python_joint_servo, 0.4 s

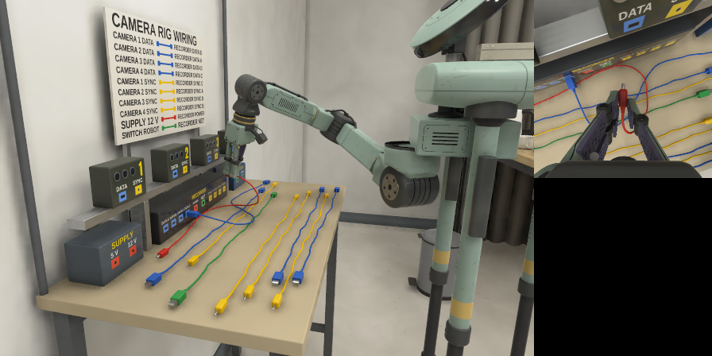R joints 58 106 -65 106 98 -103 70, 717 -40 143, 26 -10 -96, -33 -94 0, 13. Torso joints 580. Base. Camera 336 999 381, 25 -94 -23, -97 -26 0
arm.servo_j([1.020, 1.857, -1.139, 1.847, 1.704, -1.801, 1.217])
arm.gripper.move(0.013)
torso.move(0.580)
base.move(0.000, 0.000, 0.000)

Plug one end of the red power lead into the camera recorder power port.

arm.servo_j([0.942, 1.785, -1.215, 1.872, 1.635, -1.719, 1.103])
arm.gripper.move(0.000)
